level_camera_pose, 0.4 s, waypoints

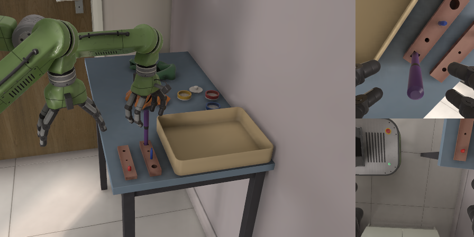R -236 555 819, 2 99 14, 91 -7 40, 126, tips 18 -74 147, 18 74 147, -18 74 147, -18 -74 147. L -68 658 1067, 1 100 0, -63 0 -78, 76, tips 18 45 145, 18 -47 145, -18 -47 145, -18 47 145. Base. Camera 789, 3 53 85, 100 -5 0
R441639455502599514591493540126t500500500i500500500m500500500r500500500 L483665517501600500437500422076t500500500i500500500m500500500r500500500 B500500500

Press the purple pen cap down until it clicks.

L480644515500600500437500422126t500528502i500474501m500474501r500526501
